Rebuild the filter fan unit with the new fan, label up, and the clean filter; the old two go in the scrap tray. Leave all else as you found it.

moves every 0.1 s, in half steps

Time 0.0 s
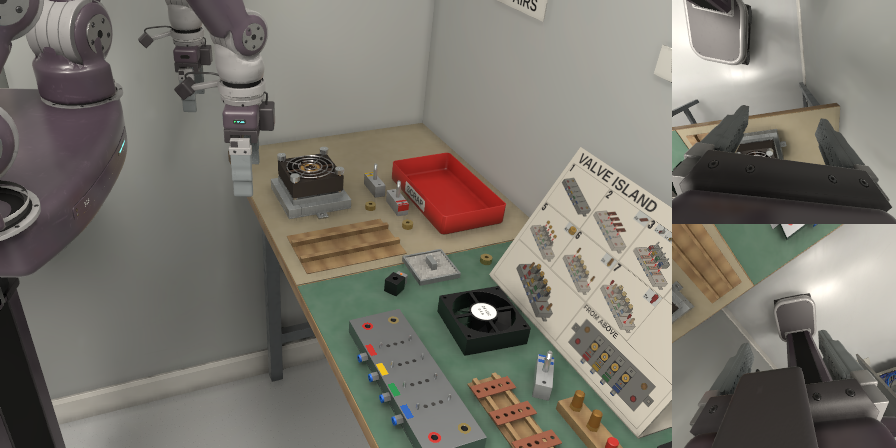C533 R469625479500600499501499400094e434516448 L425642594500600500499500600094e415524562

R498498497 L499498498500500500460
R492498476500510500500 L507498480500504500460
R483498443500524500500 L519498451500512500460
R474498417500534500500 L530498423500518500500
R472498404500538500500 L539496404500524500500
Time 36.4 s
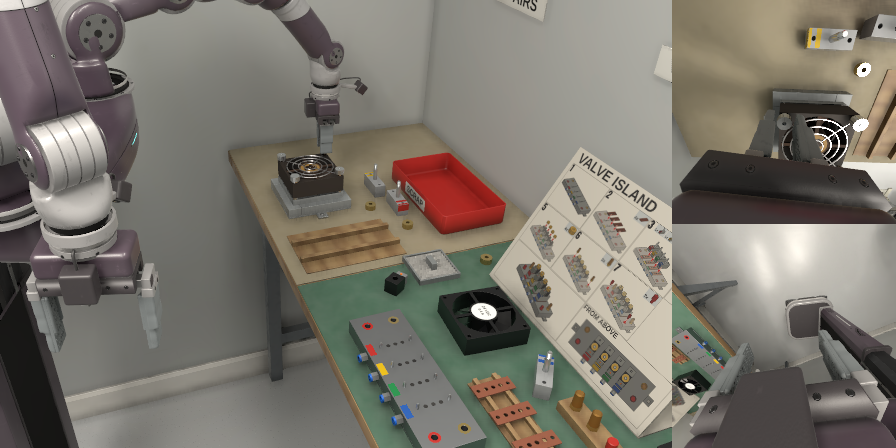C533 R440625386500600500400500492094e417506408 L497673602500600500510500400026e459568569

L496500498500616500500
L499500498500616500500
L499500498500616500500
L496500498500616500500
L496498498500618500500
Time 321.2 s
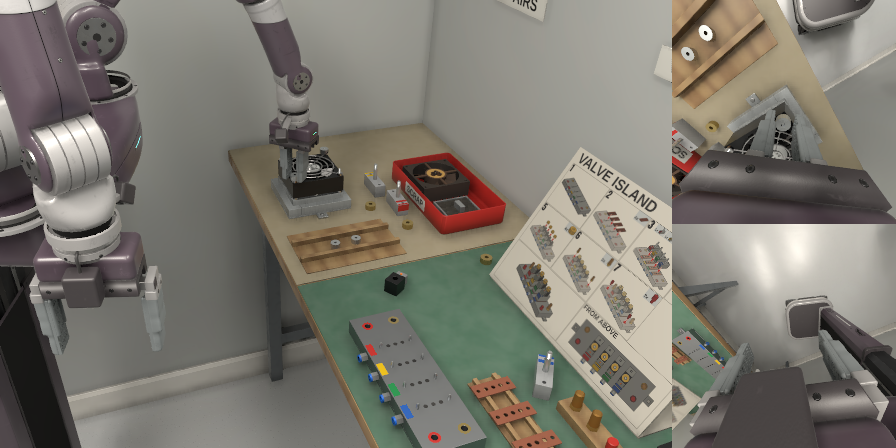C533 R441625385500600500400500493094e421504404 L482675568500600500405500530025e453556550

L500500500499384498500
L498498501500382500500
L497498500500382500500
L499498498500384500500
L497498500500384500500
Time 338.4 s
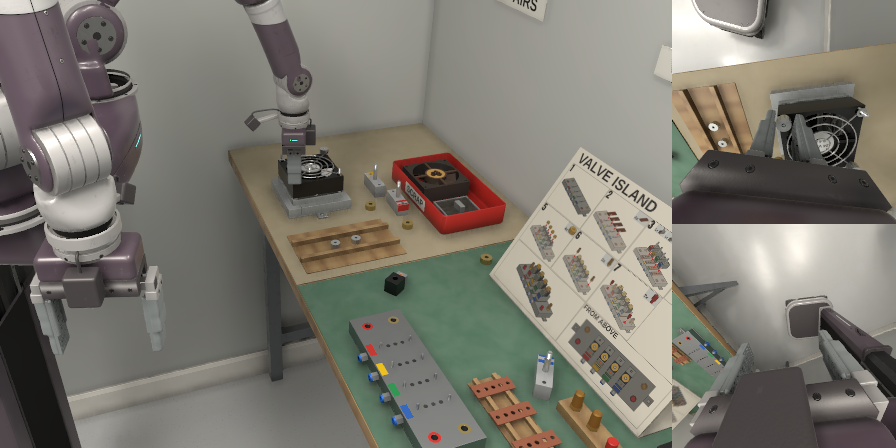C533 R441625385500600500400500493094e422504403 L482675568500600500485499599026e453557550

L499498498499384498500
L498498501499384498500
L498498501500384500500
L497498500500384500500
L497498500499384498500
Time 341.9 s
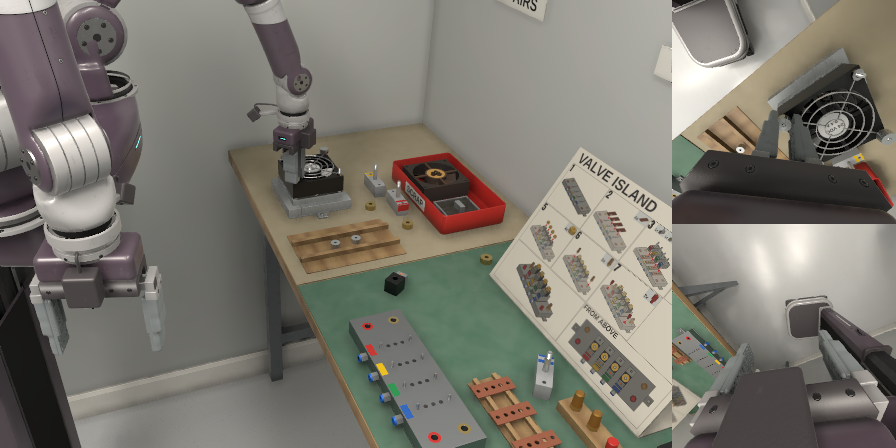C533 R441625385500600500400500493094e422504404 L481675568500600500554500584018e453557550

L499500498500618500500
L499498498502618499500
L497498500502620499500
L497498500500620500500
L497498500500610500500
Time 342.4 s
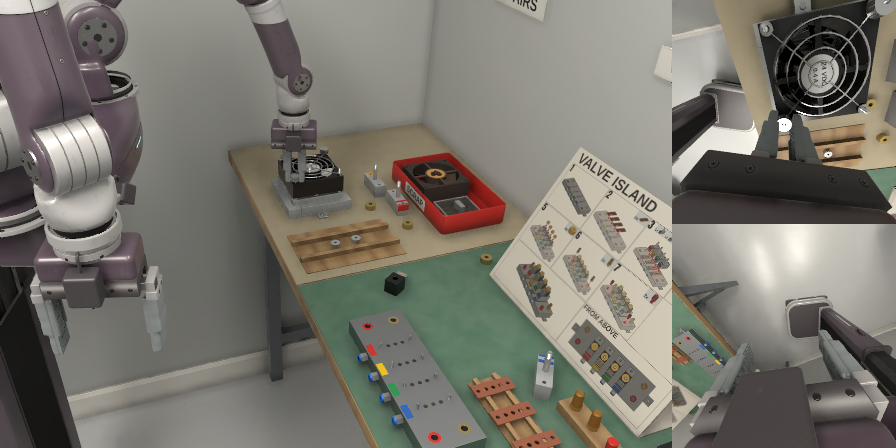C533 R441625385500600500400500493094e422504404 L482675568500600500599500490019e454557551

L497498500500568500500
L496498498500526500500
hold
hold
L497498500500526500500
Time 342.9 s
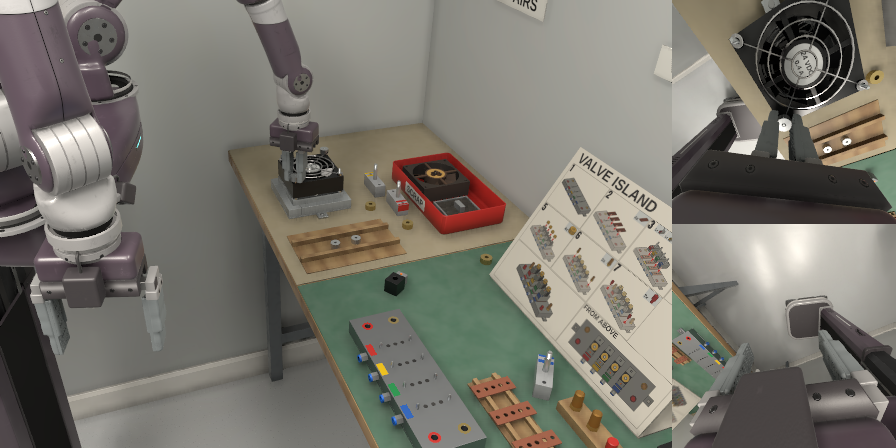C533 R441625385500600500400500493094e422504404 L482675568500600500594500467019e454557551

L497498500500546500500
L497498500500534500500
hold
hold
L497498500502500499512
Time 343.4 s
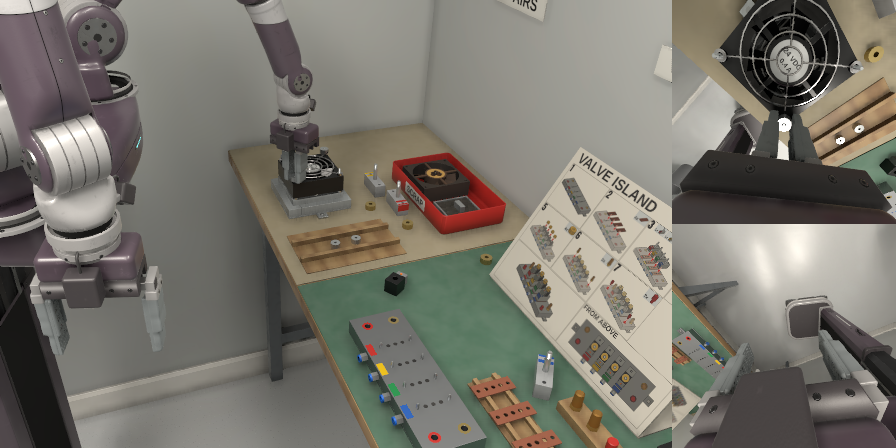C533 R441625385500600500400500493094e422504404 L482675568500600500586500449018e454557551

hold
hold
hold
hold
hold
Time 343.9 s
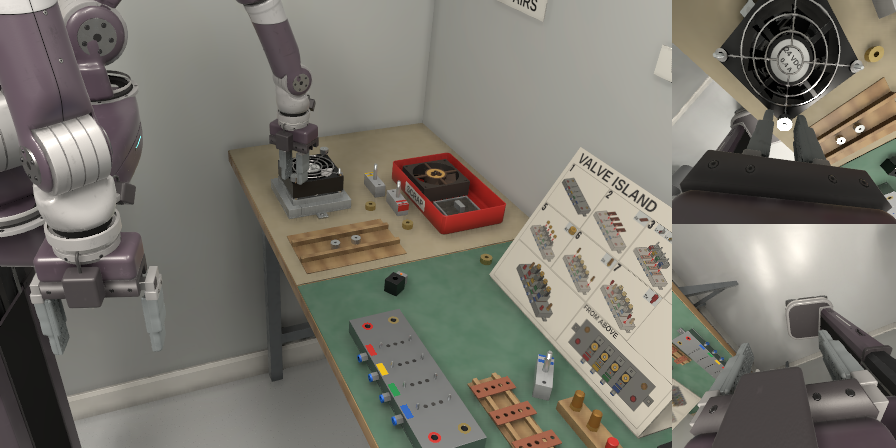C533 R441625385500600500400500493094e422504404 L481675568500600500586500449030e454557550

hold
hold
hold
L497482500
L502466493500496500500
L523466461500476500500
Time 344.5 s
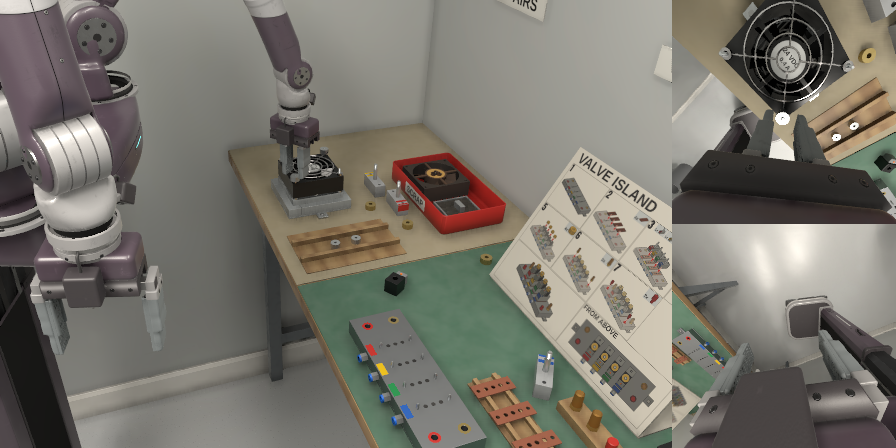C533 R441625385500600500400500493094e422504404 L483671567501600500588500452030e453554550

L546478427498458501500
L558488410498450501500
Re502500499 L562498405500446500500e529512439
Re503500498 L561514408499446498500e529528441
L554532415499446498500
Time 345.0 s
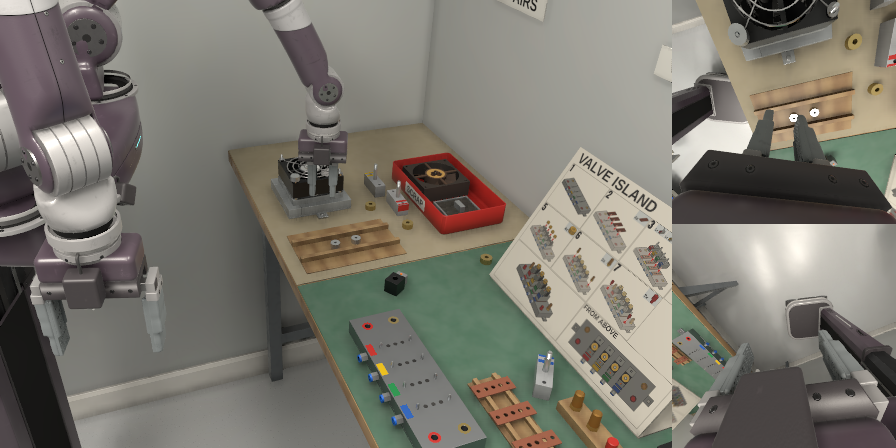C533 R441625384500600500400500493094e422504404 L499671543500600501600500499030e461555534

L541560435499446498500
L526580458499450498500
L512574479499462498500
L502552493499474498500
L499526498498486497500
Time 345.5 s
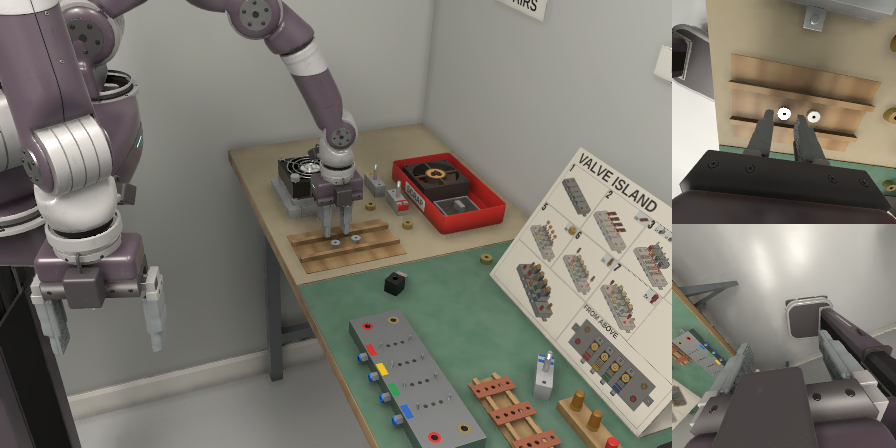C533 R441625385500600500400500493094e422504404 L504688535499600500594501535030e468571528

hold
hold
L498498501
hold
hold
hold
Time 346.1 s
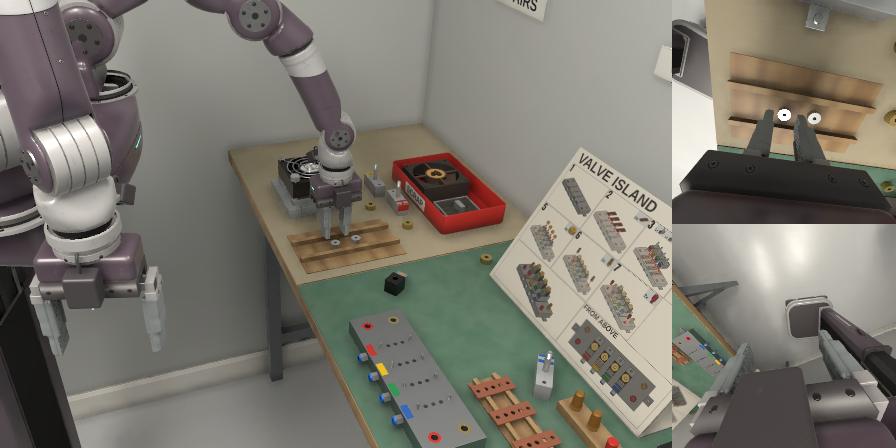C533 R441625385500600500400500493094e422504403 L504688535500600500594500535030e468572529

hold
L500514500
L502530499
L499532498
L498524501
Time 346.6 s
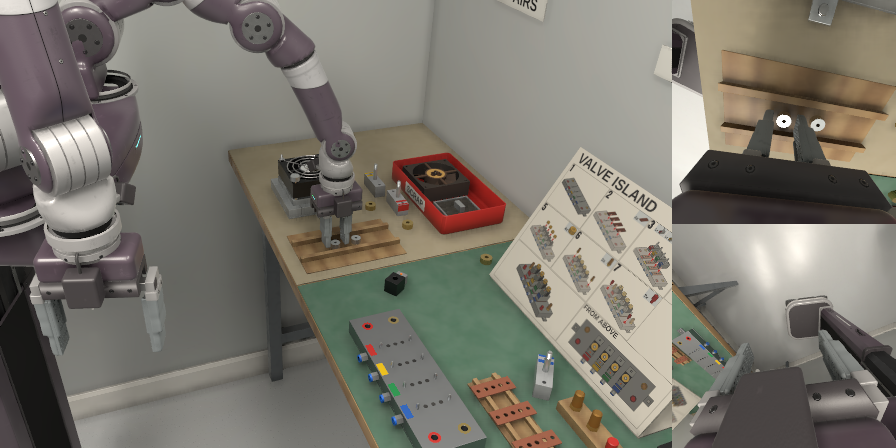C533 R441625385500600500400500493094e422504404 L504694534500600500594500535030e469577529

L498514501
L498508501
hold
hold
L497498500500500500470
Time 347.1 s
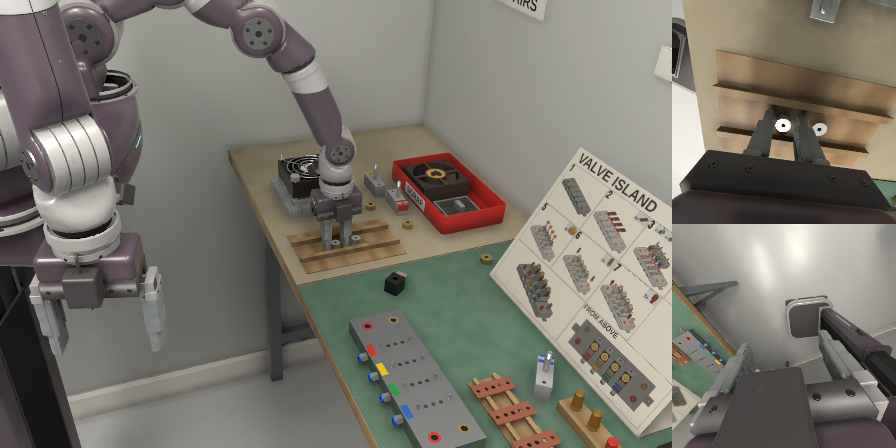C533 R441625385500600500400500493094e422504404 L505696535500600500594500535027e469579529

hold
hold
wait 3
L498484501
L500468500500492500500
L500450500500454500500
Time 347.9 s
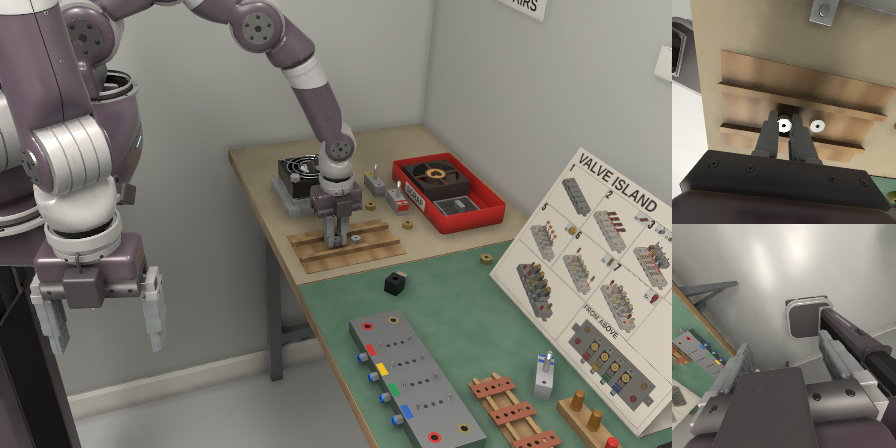C533 R441625385500600500400500493094e422504403 L505693535500600500593500538019e469576529

L497438500500414500500
L497430502498394501500
L495432506498386501500
L487438519498384501500
L480446534498386501500
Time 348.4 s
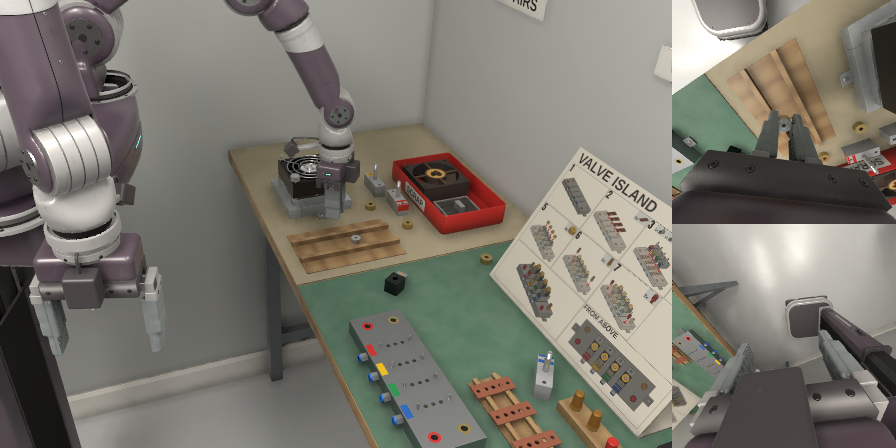C533 R441625385500600500400500493094e422504403 L503676536501600500521500598019e465560529

L474458546498386501500
L470470554500386503500
L468482558501386502500
Re502500499 L467492559500384500500e476494532
L467496559500386500500
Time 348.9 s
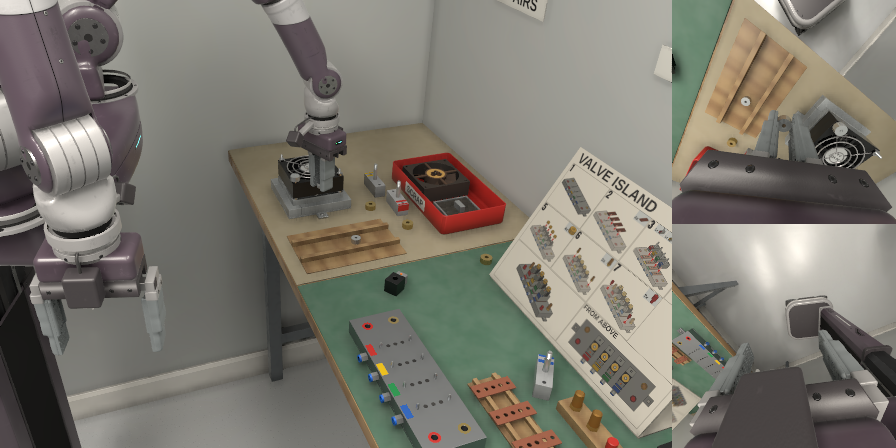C533 R441625385500600500400500493094e422504403 L496669551500600500422500563019e459554538

L465498560500386500500
L465498560500386500500
L465498560501386502500
L465498560501386502500
L465498558502386499500
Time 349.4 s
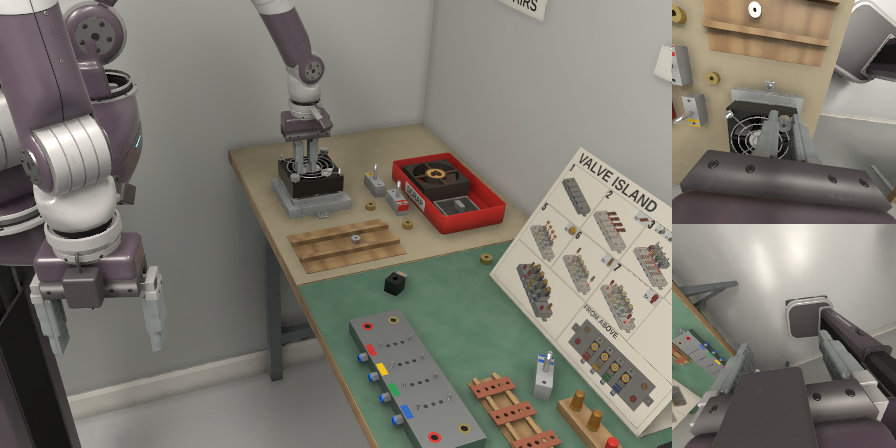C533 R441625385500600500400500493094e422504403 L487668568500600499409500460019e454553549

L465498558502386499500
L467498559500386500500
L468498561500386500500
L467498559501386502500
L465502558501386502500
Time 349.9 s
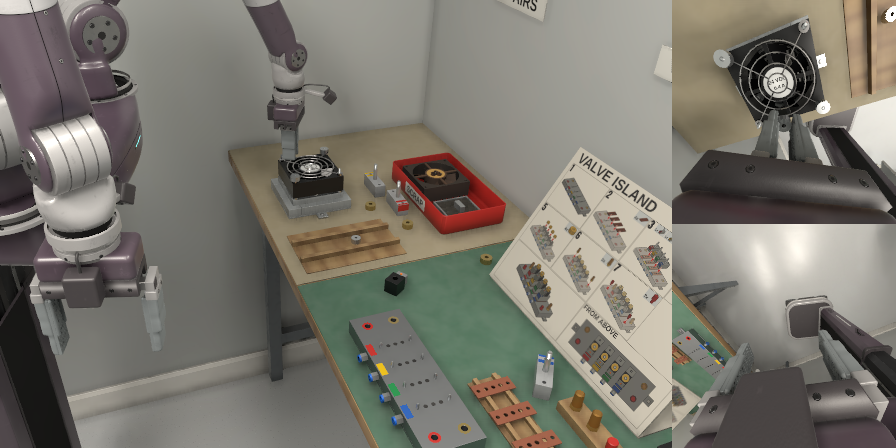C533 R441625385500600500400500493094e422504403 L477668584500600499495499400019e448554559

L469504555503394500500
L477510539502422499500
L489514518500454500500
L496510505501480502500
hold
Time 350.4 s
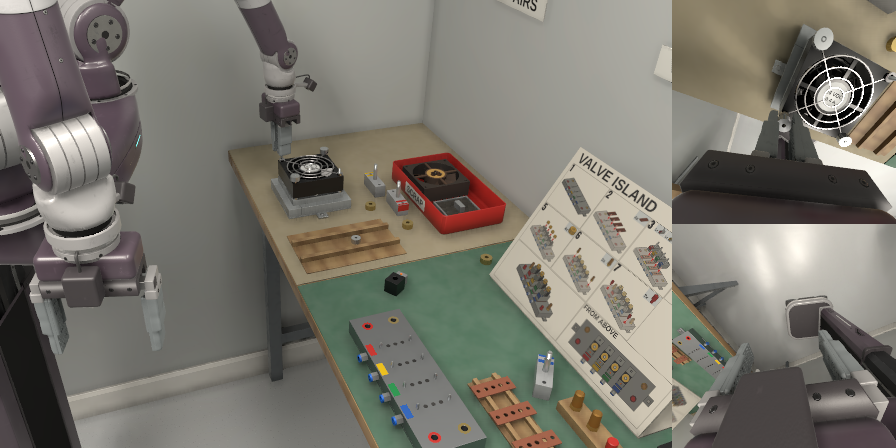C533 R441625385500600500400500493094e422504403 L473671593500600500554500416019e446557564

L498498497502500499500
hold
hold
hold
hold
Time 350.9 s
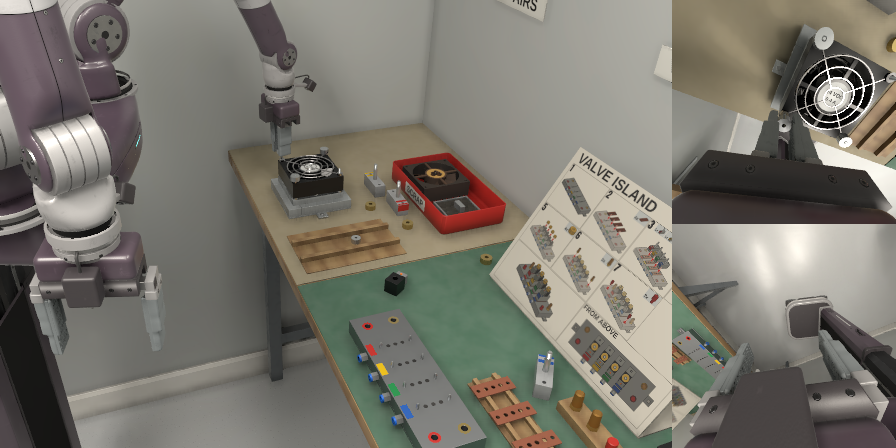C533 R441625385500600500400500493094e422504403 L473671593500600500554500416019e445557564

L500500500
L500502500
L500504500
L499508498
L499510498
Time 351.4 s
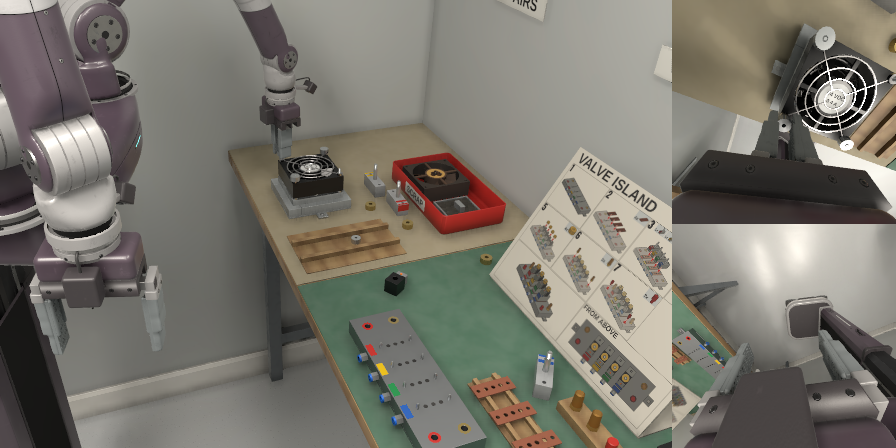C533 R441625385500600500400500493094e422504403 L473673593500600500554500416019e446558564

Re502500499 L498510501500500500500e497516500
L498506501
hold
hold
L498498501500550500500
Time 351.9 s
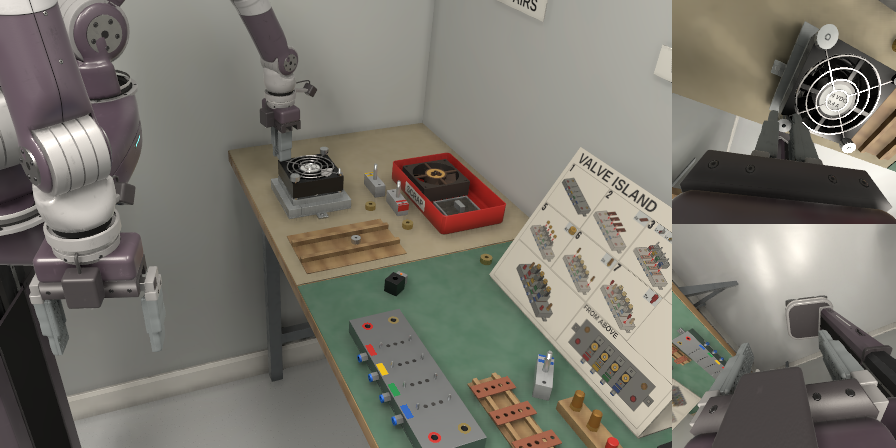C533 R441625385500600500400500493094e422504403 L473675593500600500550500413019e446560564

L498498501500598500500
L498498501502616499500
L498498501502618499500
L498498501500618500500
L498498501500616500500
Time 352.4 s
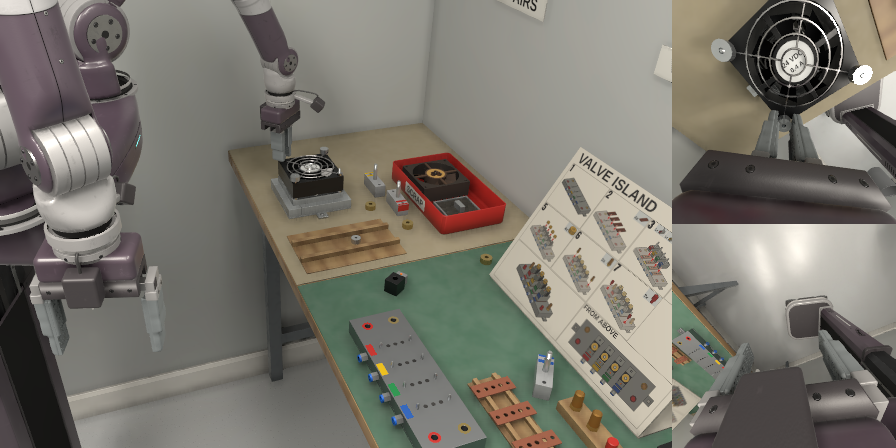C533 R441625385500600500400500493094e422504403 L473675593500600500446500416019e446560564

L500498503502618499500
L500498503502618499500
L500498503500618500500
L500498503500618500500
L500498503502616499500
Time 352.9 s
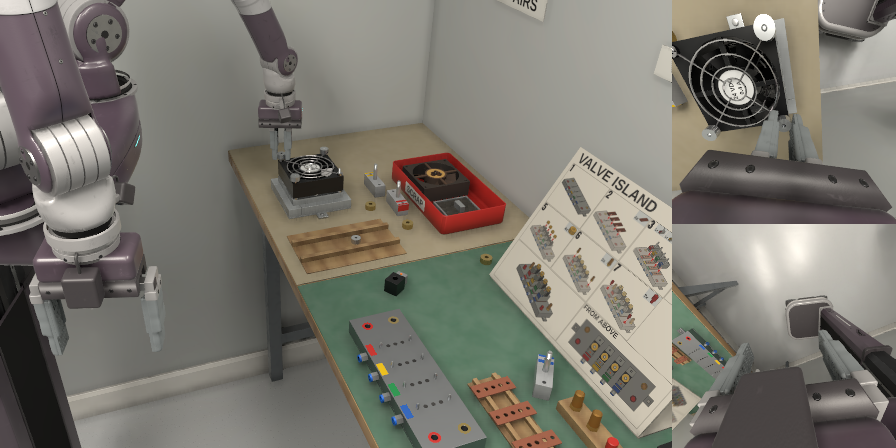C533 R441625385500600500400500493094e422504403 L473675592500600500401500511019e446560565

L500498503502618499500
L500498503502618499500
Re502500499 L500498503502618499500e496504495
L500498503502618499500
L500498503502618499500
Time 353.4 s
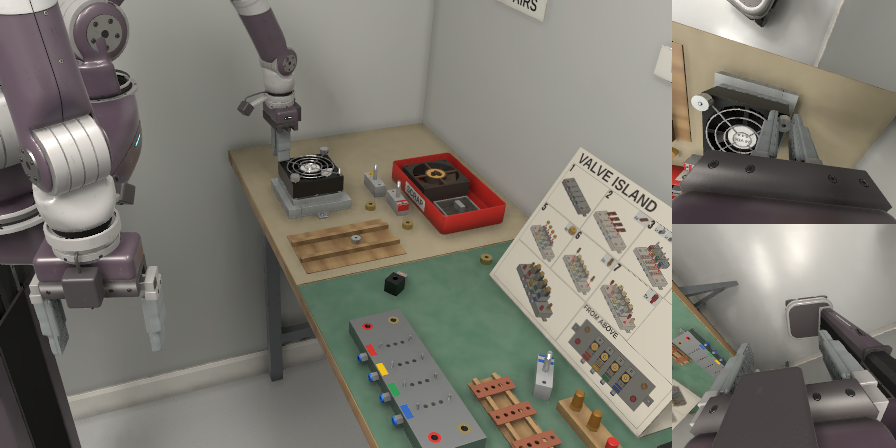C533 R441625385500600500400500493094e422503403 L472675593500600500467500594019e445560564

L501498502500616500500
L501498502500616500500
L501498502502618499500
L501498502502618499500
L500498500500616500500
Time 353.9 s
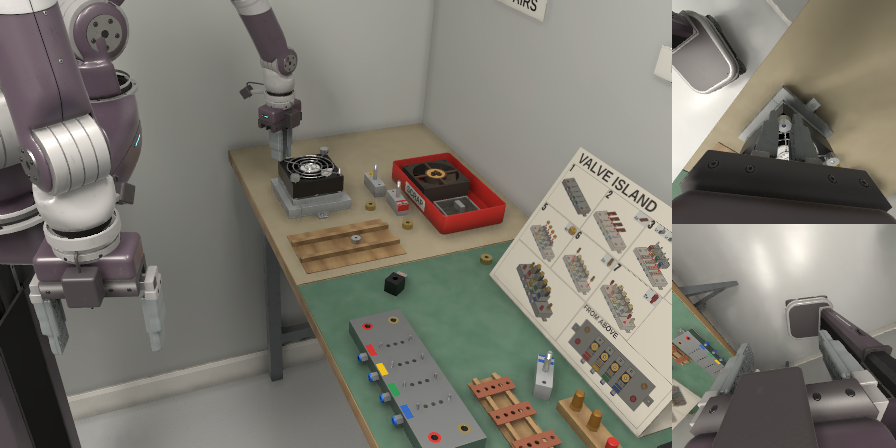C533 R441625385500600500400500493094e422504403 L472675593500600500570500571019e446560564

L500498500502616499500
L500498500502616499500
L500498500500618500500
L499498498500616500500
L499498498502608499500
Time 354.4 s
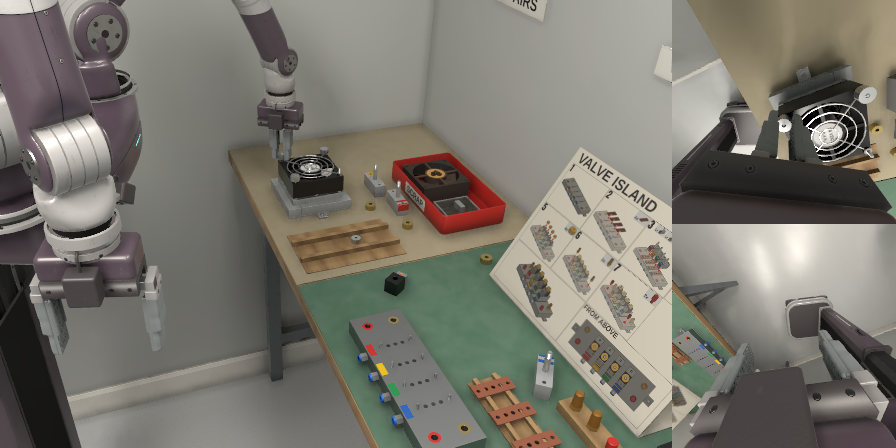C533 R441625385500600500400500493094e422503403 L473675593500600500595500469019e446560565

L497498500500566500500
L497498500500522500500
hold
hold
L497498500500450500510
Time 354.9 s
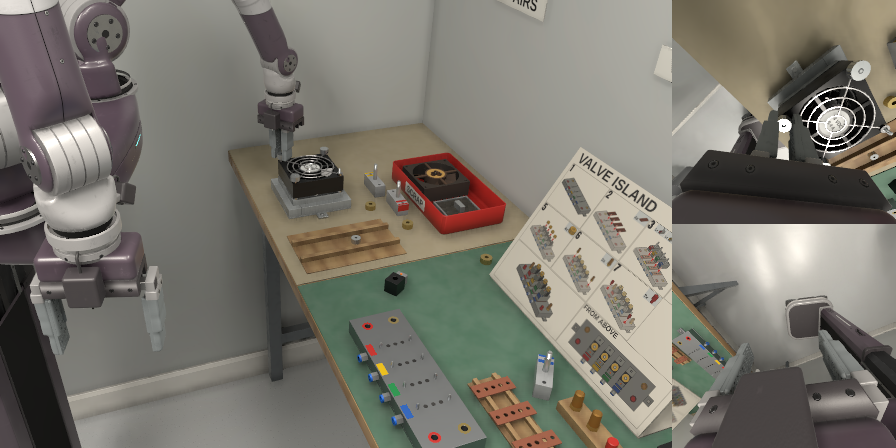C533 R441625385500600500400500493094e422503403 L473675593500600500590500456019e446560565

L497498500500400500507e498502497
L497498500500384500500
L499498498500384500500
L499498498500384500500
L499498498500384500500
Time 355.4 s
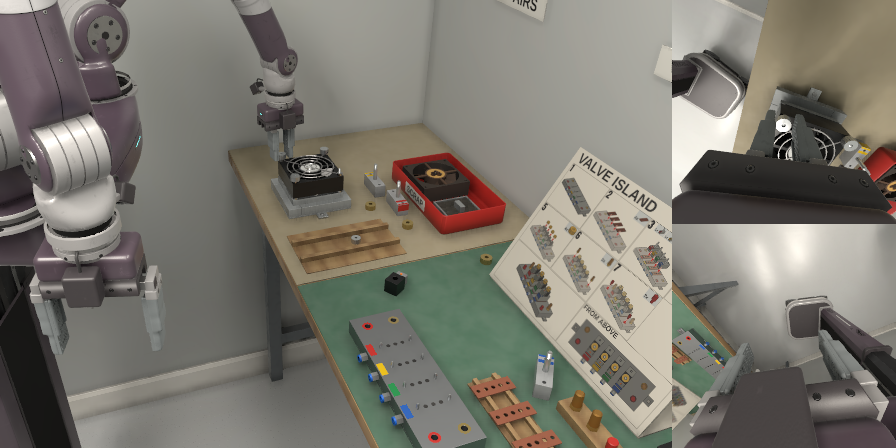C533 R441625385500600500400500493094e422504404 L473675593500600500580500560026e446560564

L499498498500384500500
L499498498500384500500
L497498500500384500500
L497498500500384500500
L499498498500384500500
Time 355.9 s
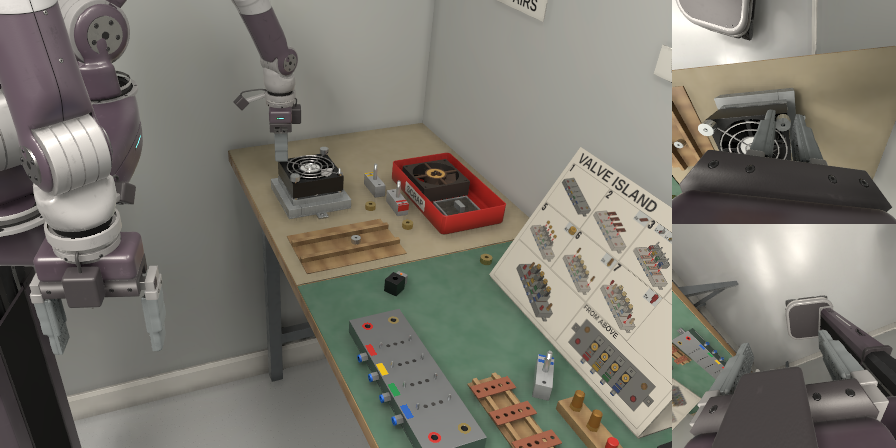C533 R441625385500600500400500493094e422504404 L473675593500600500482500598026e446560565

Re502500499 L499498498500384500500e495504496
L497498500500384500500
L497498500502384499500
L499498498500382497500
L499498498499384498500
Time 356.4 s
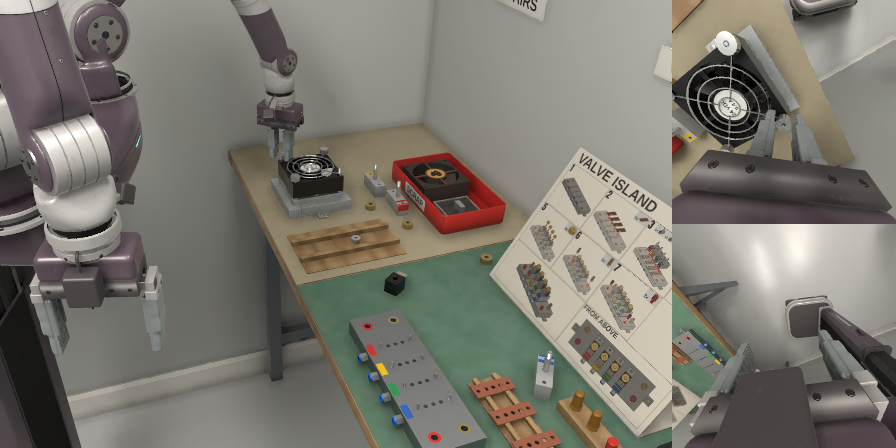C533 R441625385500600500400500493094e422504403 L473675593500600500404500527026e446560564

L500498500500384500500
L500498500500384500500
L497498500499384498500
L496498498500384500500
L499498498500382500500
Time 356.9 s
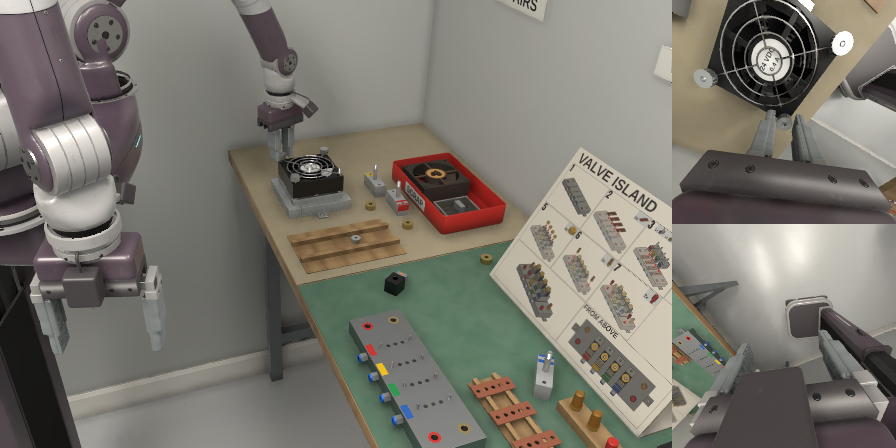C533 R441625385500600500400500493094e422504403 L473675593500600500433500426026e446560564

L499498498500384500500
L497498500502384499500
L499498498502384499500
L499496498500382500500
L499496498500392500500
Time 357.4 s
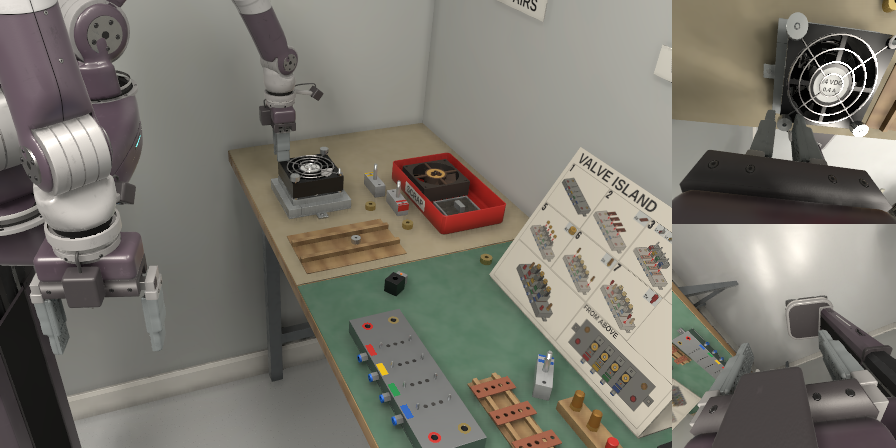C533 R441625385500600500400500493094e422504403 L473674593500600500537500407026e446559565

L497498500500434500500
Re502500499 L497500500500484500474e495506496
L499498498500546500500
L498498501502594499500
L498498501502614499500
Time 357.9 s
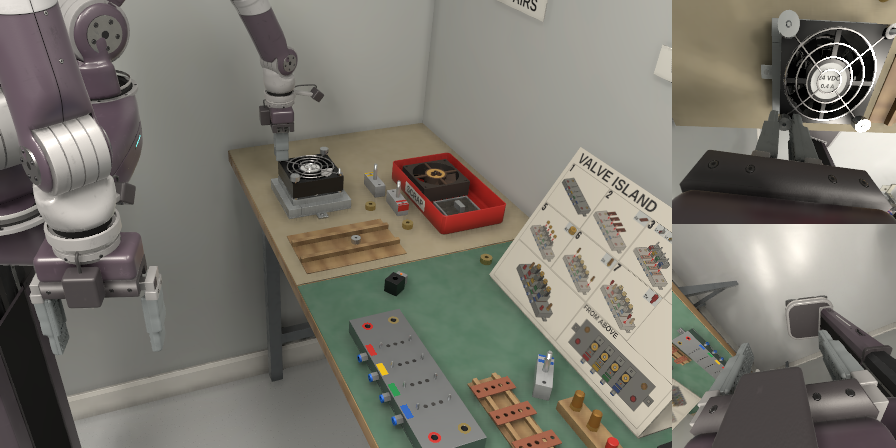C533 R441625385500600500400500493094e422504403 L472675593500600500510500400018e446560564

L498498501500616500500
L498498501500616500500
L498498501500616500500
L498498501500616500500
L498498501500618500500
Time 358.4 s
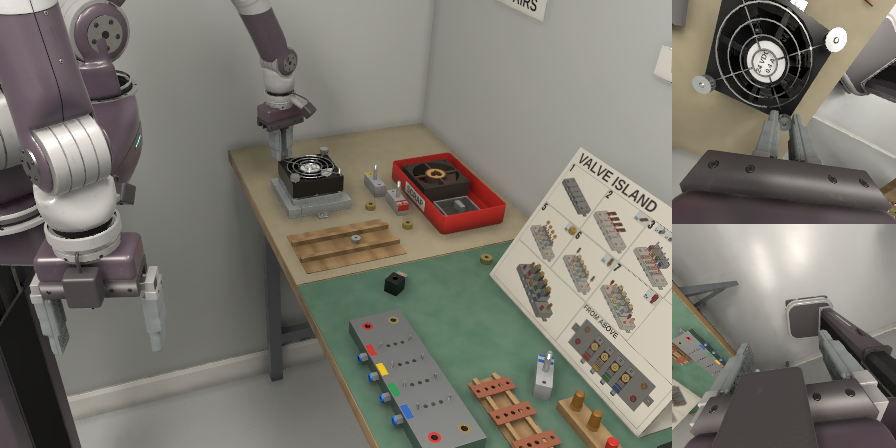C533 R441625385500600500400500493094e422504403 L473675593500600500415500448018e446560564

L498498501500616500500
L498498501500616500500
L498498501500616500500
L498498501502618499500
L497498500502618499500
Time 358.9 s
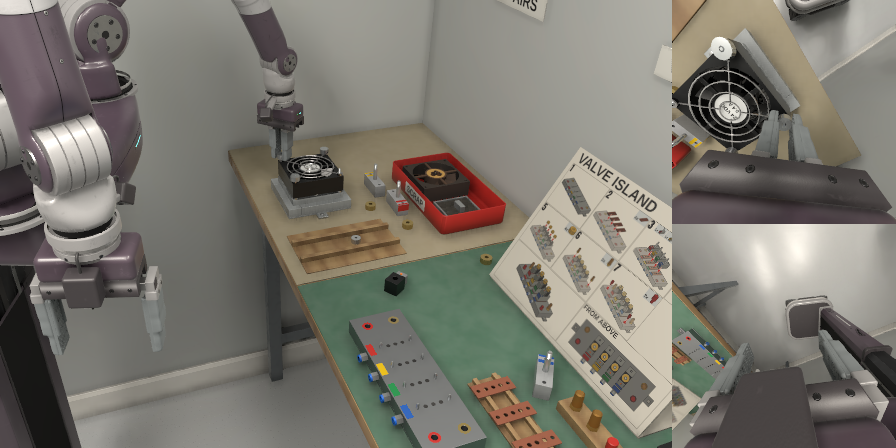C533 R441625385500600500400500493094e422504403 L473675593500600500416500554018e446560565

Re502500499 L497498500501616502500e496504495
L497498500501616502500
L497498500500616500500
L498498501500616500500
L498498501502618499500
